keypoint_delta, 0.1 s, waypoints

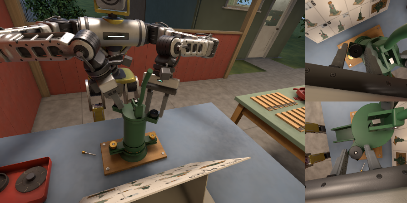R -86 318 424, 33 93 17, 45 1 -89, 38. L 40 318 386, -11 93 -36, -96 0 30, 38. Base. Camera 570, 6 58 81, 99 -11 0

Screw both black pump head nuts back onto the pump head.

R506501491475499510499499527 L487500502521500480526499510 B500500500
